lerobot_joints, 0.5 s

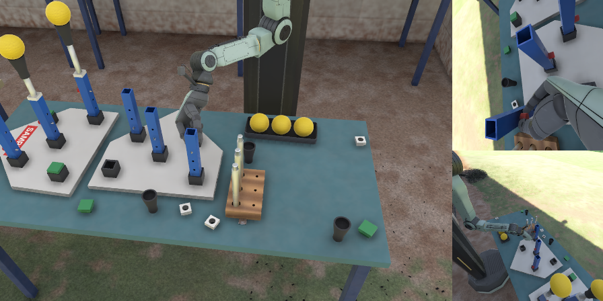R joints 37 -8 106 26 -61 89, 545 -184 170, 84 43 -32, 4 -64 -77, 5, tips 20 38 148, 22 70 150, 8 54 76, -14 52 67. Torso joints 711. Base. Camera 1377 113 991, -69 -16 -71, -19 98 -3
{"j1.pos": 36.8, "j2.pos": -8.4, "j3.pos": 106.3, "j4.pos": 25.9, "j5.pos": -61.4, "j6.pos": 88.5, "grip.pos": 4, "thumb_x.pos": 20.0, "thumb_y.pos": 38.1, "thumb_z.pos": 148.2, "index_x.pos": 22.0, "index_y.pos": 70.0, "index_z.pos": 150.0, "middle_x.pos": 8.4, "middle_y.pos": 53.7, "middle_z.pos": 75.7, "ring_x.pos": -13.6, "ring_y.pos": 51.8, "ring_z.pos": 67.1, "t1.pos": 710.9, "forward.pos": 0.0, "left.pos": 0.0, "turn_left.pos": 0.0}

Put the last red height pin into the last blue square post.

{"j1.pos": 36.8, "j2.pos": -8.4, "j3.pos": 106.3, "j4.pos": 25.9, "j5.pos": -61.4, "j6.pos": 88.5, "grip.pos": 7, "thumb_x.pos": 19.8, "thumb_y.pos": 36.0, "thumb_z.pos": 148.5, "index_x.pos": 21.8, "index_y.pos": 72.2, "index_z.pos": 150.4, "middle_x.pos": 8.3, "middle_y.pos": 53.7, "middle_z.pos": 76.5, "ring_x.pos": -13.6, "ring_y.pos": 51.8, "ring_z.pos": 67.0, "t1.pos": 710.9, "forward.pos": 0.0, "left.pos": 0.0, "turn_left.pos": 0.0}
